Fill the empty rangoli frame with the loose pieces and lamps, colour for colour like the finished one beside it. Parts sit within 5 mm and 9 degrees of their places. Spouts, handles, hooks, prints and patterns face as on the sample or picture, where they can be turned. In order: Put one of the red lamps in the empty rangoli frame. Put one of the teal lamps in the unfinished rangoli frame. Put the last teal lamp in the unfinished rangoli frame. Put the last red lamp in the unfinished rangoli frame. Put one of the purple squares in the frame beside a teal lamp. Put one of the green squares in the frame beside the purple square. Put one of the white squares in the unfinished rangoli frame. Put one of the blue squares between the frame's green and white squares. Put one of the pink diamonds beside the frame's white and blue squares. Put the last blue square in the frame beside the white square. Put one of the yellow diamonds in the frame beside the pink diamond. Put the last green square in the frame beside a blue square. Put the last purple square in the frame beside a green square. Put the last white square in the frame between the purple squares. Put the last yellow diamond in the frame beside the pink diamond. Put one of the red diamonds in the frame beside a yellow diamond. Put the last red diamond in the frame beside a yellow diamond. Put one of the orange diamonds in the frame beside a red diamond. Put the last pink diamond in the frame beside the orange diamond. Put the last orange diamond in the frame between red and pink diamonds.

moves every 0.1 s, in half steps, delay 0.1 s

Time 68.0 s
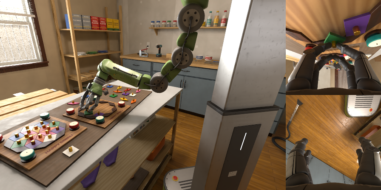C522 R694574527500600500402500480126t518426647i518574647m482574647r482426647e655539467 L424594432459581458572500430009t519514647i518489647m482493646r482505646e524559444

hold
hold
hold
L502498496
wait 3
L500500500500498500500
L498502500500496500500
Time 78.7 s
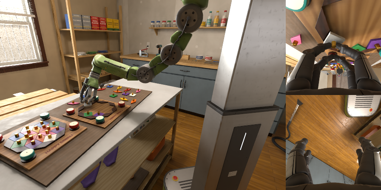C522 R694574527500600500402500480126t518426647i518574647m482574647r482426647e655539467 L415595456468587461578500437008t519513646i518489646m482496647r482507646e507550455

hold
hold
hold
L502498496
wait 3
L502500498500502500500
L502502498500506500500
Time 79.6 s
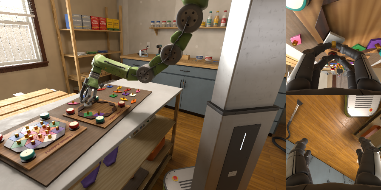C522 R694574527500600500402500480126t518426647i518574647m482574647r482426647e655539467 L415595456468587461577500436008t519513646i518489646m482496647r482507646e507550455

L502504498
L502506498
L502508498
L502508498
L498504500
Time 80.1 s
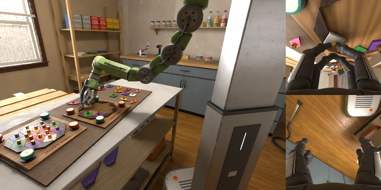C522 R694574527500600500402500480126t518426647i518574647m482574647r482426647e655539467 L415597456468587462576500435008t519513646i518489646m482496647r482507646e508551454

L496502502
hold
hold
hold
Lt500496499i500506498m500507497r500493498
